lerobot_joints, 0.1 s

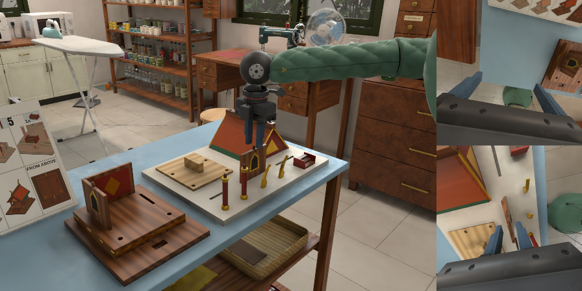R joints 121 60 -118 107 -76 85 -50, 736 -391 132, 0 0 -100, -100 -3 0, 28. L joints 113 54 -94 100 -74 102 -133, 756 324 278, 0 0 -100, 0 -100 0, 110. Torso joints 451. Camera 89 321 548, 68 -61 -41, -67 -74 -1
{"right_j1.pos": 121.2, "right_j2.pos": 60.5, "right_j3.pos": -118.3, "right_j4.pos": 106.6, "right_j5.pos": -76.1, "right_j6.pos": 84.9, "right_j7.pos": -50.1, "right_grip.pos": 26, "left_j1.pos": 113.1, "left_j2.pos": 53.9, "left_j3.pos": -93.5, "left_j4.pos": 100.1, "left_j5.pos": -74.2, "left_j6.pos": 102.2, "left_j7.pos": -132.6, "left_grip.pos": 100, "t1.pos": 451.0}

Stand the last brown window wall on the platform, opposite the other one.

{"right_j1.pos": 119.3, "right_j2.pos": 60.5, "right_j3.pos": -119.6, "right_j4.pos": 107.1, "right_j5.pos": -77.8, "right_j6.pos": 82.1, "right_j7.pos": -49.8, "right_grip.pos": 26, "left_j1.pos": 113.1, "left_j2.pos": 53.9, "left_j3.pos": -93.5, "left_j4.pos": 100.1, "left_j5.pos": -74.2, "left_j6.pos": 102.2, "left_j7.pos": -132.6, "left_grip.pos": 100, "t1.pos": 450.9}
